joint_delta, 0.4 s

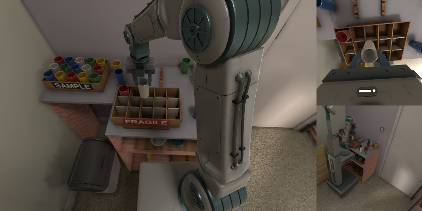R joints -21 19 8 106 -4 55 33, 476 217 188, 1 0 -100, -4 -100 0, 48. Torso joints 483. Base. Head 0 54. Camera -4 150 685, 58 0 -81, 0 -100 0

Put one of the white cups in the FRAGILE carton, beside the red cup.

R410555518419485527609494 B500500500
